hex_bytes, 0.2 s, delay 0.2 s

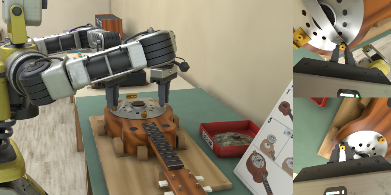R 60 387 1149, 0 100 0, -50 0 -86, 17. L -114 388 1115, 0 100 0, -50 0 -87, 17. Base. Camera 485, 0 31 95, 100 0 0

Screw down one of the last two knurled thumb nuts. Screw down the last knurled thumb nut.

7FE7E88007FC802317B618018167FF800803304B6F800800800
